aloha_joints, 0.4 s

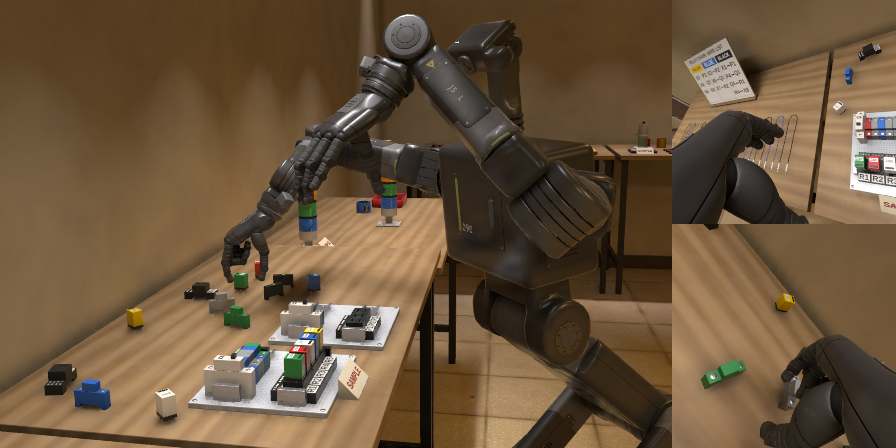R joints 115 62 -111 122 59 -74 82, 487 -274 90, 0 1 -100, 96 -28 0, 31, tips 15 15 125, 15 79 126, 7 43 74, -9 40 65, -22 40 58. L joints 105 45 -50 103 73 -112 48, 486 232 338, 0 0 -100, -100 0 0, 96, tips 15 12 123, 21 -106 124, 4 -106 125, -13 -107 122, -28 -104 102. Torso joints 222. Base. Camera 902 1178 502, -39 -90 -20, -92 40 -3
[1.826, 0.784, -0.876, 1.793, 1.283, -1.947, 0.833, 1.00, 0.015, 0.012, 0.123, 0.021, -0.106, 0.124, 0.004, -0.106, 0.125, -0.013, -0.107, 0.122, -0.028, -0.104, 0.102, 2.013, 1.081, -1.937, 2.124, 1.026, -1.285, 1.430, 0.32, 0.015, 0.015, 0.125, 0.015, 0.079, 0.126, 0.007, 0.043, 0.074, -0.009, 0.040, 0.065, -0.022, 0.040, 0.058, 0.222, 0.000, 0.000, 0.000]

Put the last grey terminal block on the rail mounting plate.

[1.825, 0.784, -0.876, 1.793, 1.282, -1.947, 0.832, 1.00, 0.015, 0.012, 0.123, 0.021, -0.106, 0.124, 0.004, -0.106, 0.125, -0.013, -0.107, 0.122, -0.028, -0.104, 0.102, 1.959, 1.171, -1.939, 1.934, 1.069, -1.056, 1.070, 0.32, 0.015, 0.014, 0.125, 0.015, 0.079, 0.126, 0.007, 0.043, 0.074, -0.010, 0.040, 0.066, -0.021, 0.039, 0.060, 0.222, 0.000, 0.000, 0.000]
